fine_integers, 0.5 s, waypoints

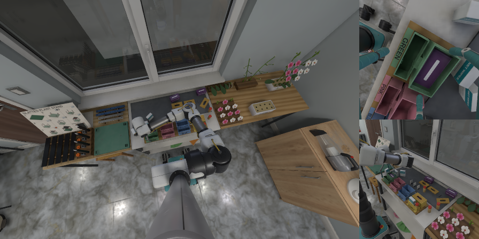R 374 193 850, 2 -3 -100, 100 -2 2, 138, tips 0 -76 200, 65 38 199, -65 38 199. Base. Camera 37 -15 1930, 35 -8 -93, -22 -97 0
37386,19281,84998,22203,21727,-189,13794,0,-7553,19954,6533,3781,19915,-6452,3843,19882,0,0,0

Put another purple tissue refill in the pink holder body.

40376,16360,86652,22062,21875,-182,13616,0,-7557,19950,6358,3694,19921,-6426,3736,19985,5,5,2
